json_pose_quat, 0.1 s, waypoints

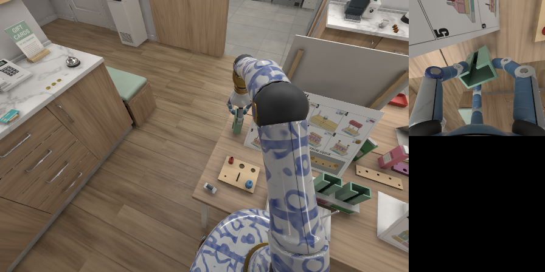R 574 263 126, 8 -7 -99, -75 66 -10, 46, tips 0 -27 146, 34 20 146, -22 14 146. Base. Camera 7 181 731, 53 24 -81, 41 -91 0
{"arm": {"position": [0.574, 0.263, 0.126], "rotation": [0.021, -0.411, 0.910, -0.047], "gripper": 0.046, "thumb": [0.000, -0.027, 0.146], "index": [0.034, 0.020, 0.146], "middle": [-0.022, 0.014, 0.146]}, "base": [0.000, 0.000, 0.000]}

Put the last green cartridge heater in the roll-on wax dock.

{"arm": {"position": [0.559, 0.248, 0.213], "rotation": [0.020, -0.369, 0.928, -0.047], "gripper": 0.031, "thumb": [0.000, -0.009, 0.138], "index": [0.011, 0.008, 0.138], "middle": [0.000, -0.002, 0.133]}}
